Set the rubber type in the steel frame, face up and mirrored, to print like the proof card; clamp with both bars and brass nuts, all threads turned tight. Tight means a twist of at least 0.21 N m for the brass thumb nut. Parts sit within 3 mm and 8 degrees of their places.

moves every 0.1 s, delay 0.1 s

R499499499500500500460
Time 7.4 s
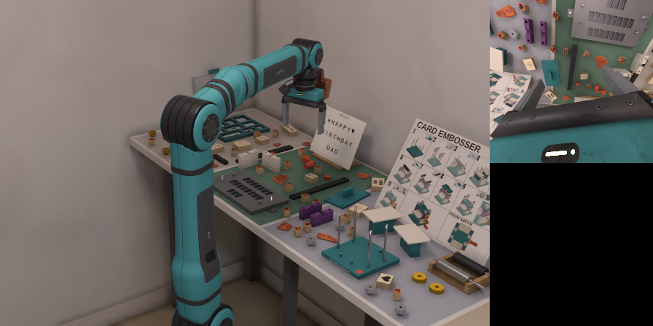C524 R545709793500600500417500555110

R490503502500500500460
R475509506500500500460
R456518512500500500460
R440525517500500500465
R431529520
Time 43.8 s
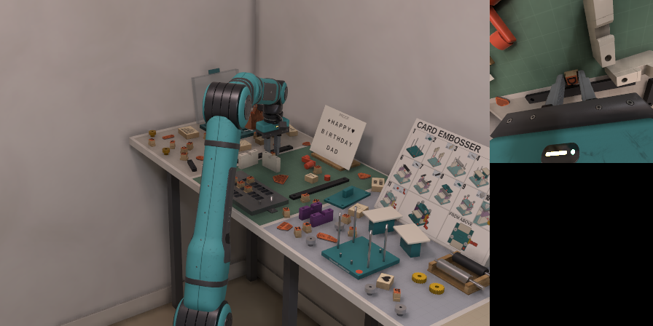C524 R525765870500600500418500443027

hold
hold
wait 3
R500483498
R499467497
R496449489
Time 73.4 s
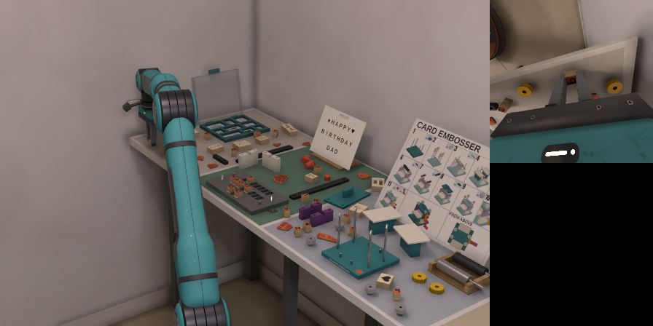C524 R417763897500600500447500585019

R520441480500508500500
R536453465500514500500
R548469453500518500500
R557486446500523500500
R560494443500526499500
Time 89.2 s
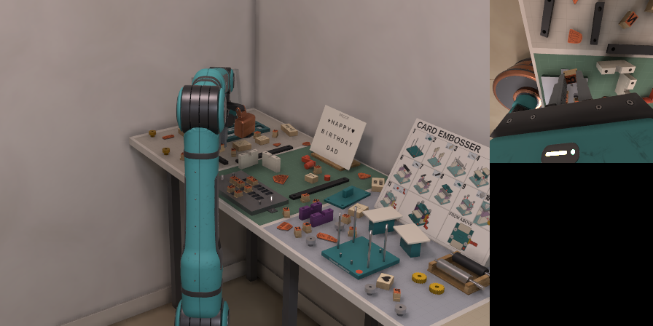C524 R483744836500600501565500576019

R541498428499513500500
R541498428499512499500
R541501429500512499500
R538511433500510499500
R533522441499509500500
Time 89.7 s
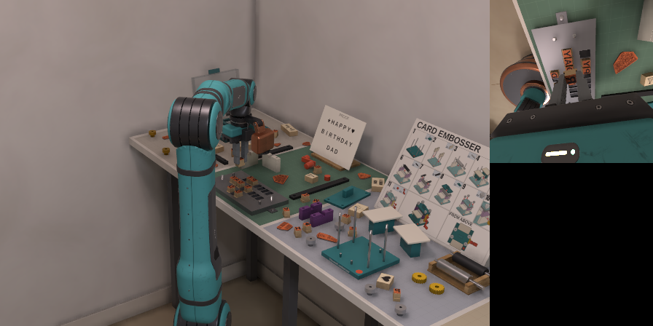C524 R500745808500600501578500563019

R523530459499506500500
R513530476
R506521490
R502511496
hold
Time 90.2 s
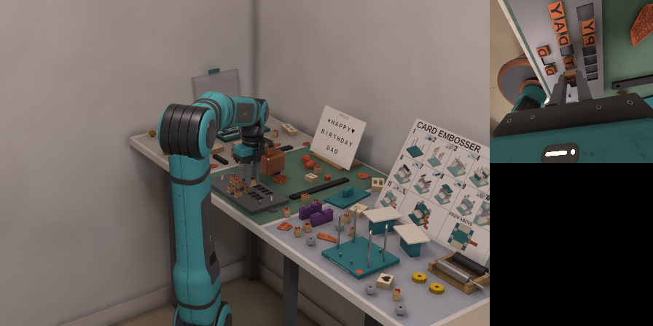C524 R507755795500600500582500558019

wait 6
R499499500
hold
hold
hold
hold
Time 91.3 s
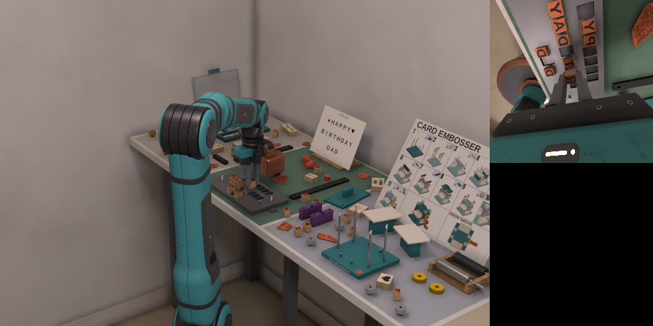C524 R507756795500600500582500558019

R500507499
R500513498
R500516498
R500514499
R500512499
R500510499
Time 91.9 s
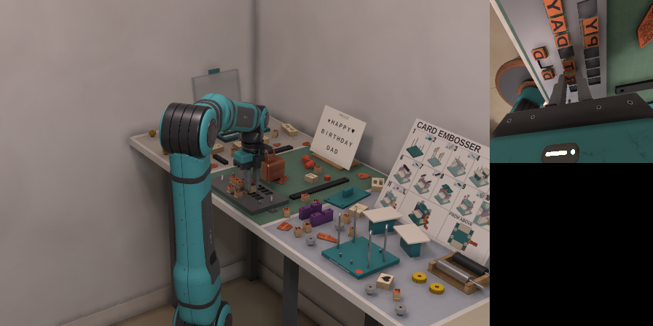C524 R507760794500600500582500558019

R500508499
hold
hold
hold
hold
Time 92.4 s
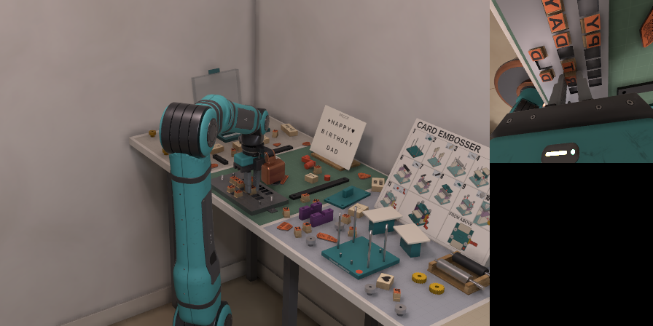C524 R507762794500600500582500558019

R499503500
R499502500
R500501499
hold
R501501499
hold
R500501501
R499501502
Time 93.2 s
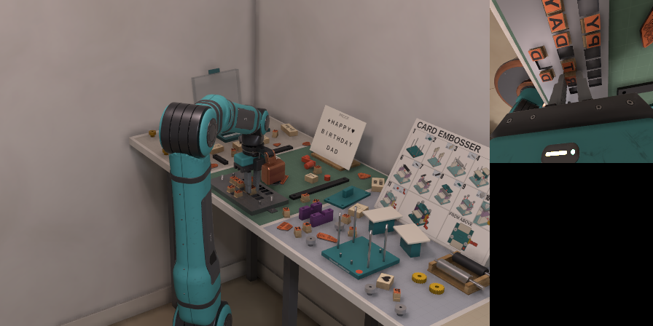C524 R507762794499600500582500558019

R498501502
hold
R497501500
hold
R498501498
R500502497
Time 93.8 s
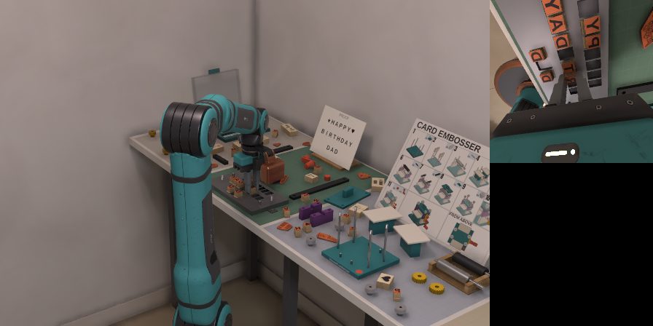C524 R507762794500600500582500558019

hold
R500502499
hold
R500503499
R500504499
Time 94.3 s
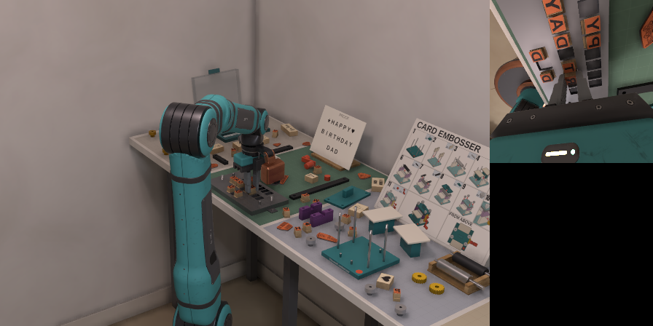C524 R507762794500600500582500558019

R500505499
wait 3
R500503499
R500502499
R501501497
R502501496
R503501497
R502501499
R500500503
R498499504
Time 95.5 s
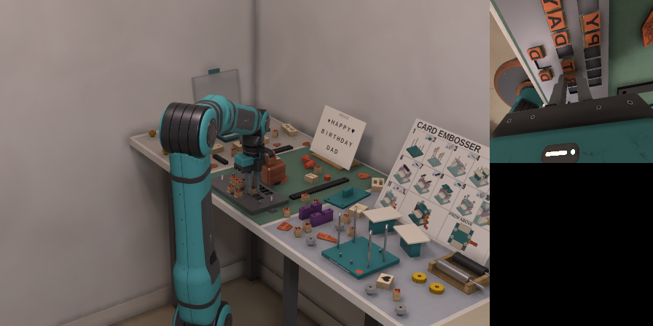C524 R508762794499600500582501558019

R497499504
R496499503
R496499502
R496499500
R497499498
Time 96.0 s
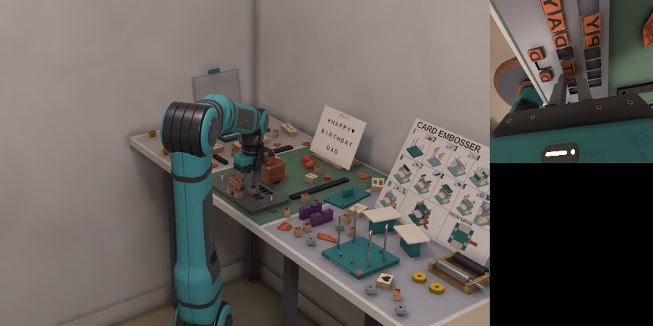C524 R507762794500600499582500558019

R499499497
hold
R500499500
R499500500500500500500
R499501500
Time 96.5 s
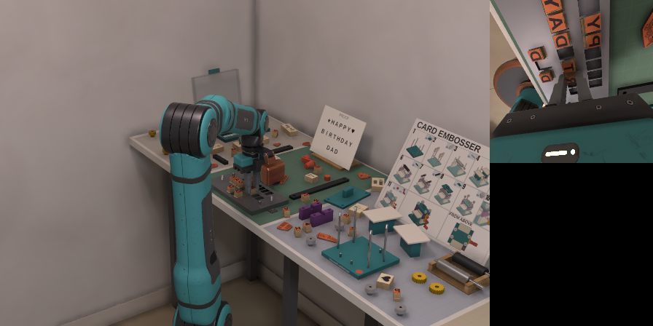C524 R507762794500600500582500558019

R499501500
R499502500
hold
hold
hold
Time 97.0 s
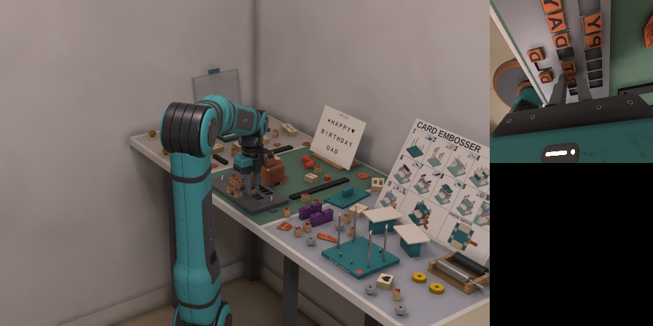C524 R507763794500600500582500558019

hold
R499499500500500500510
R499499500500500500508
hold
hold
hold
